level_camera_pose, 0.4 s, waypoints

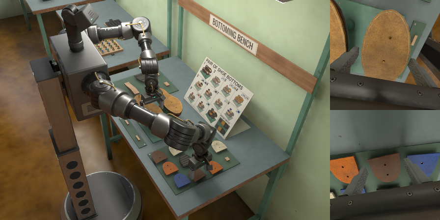R 169 1273 988, 0 100 0, -81 0 -59, 79. L -68 1162 1334, 0 100 0, -87 0 -50, 108. Base. Camera 1315, 0 66 75, 100 0 0
R542818497500600500419500441079 L483791583500600500413500450108 B500500500

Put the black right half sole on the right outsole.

L483785588500600500413500451108
